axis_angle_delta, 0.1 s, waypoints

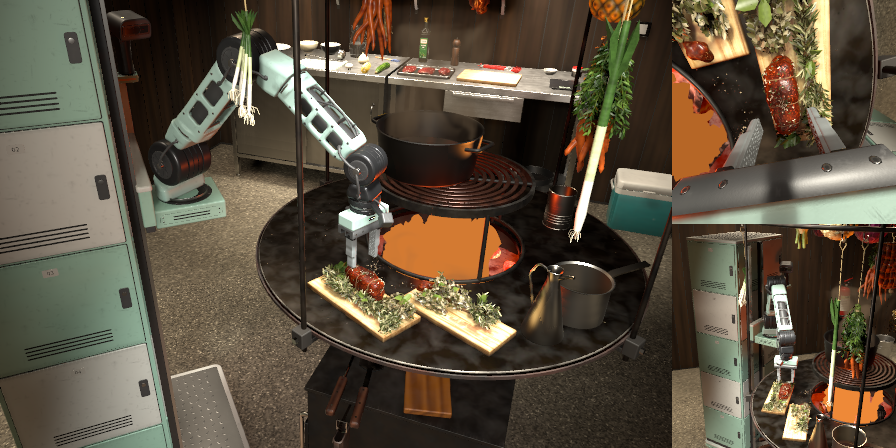R 540 -553 103, 0 0 -100, -94 -33 0, 58. Camera 54 -1527 776, 35 81 -48, 92 -39 1

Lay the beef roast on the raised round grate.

position: 0.2 -0.3 -0.3; rotation: -0.93 -0.34 -0.16 3.1
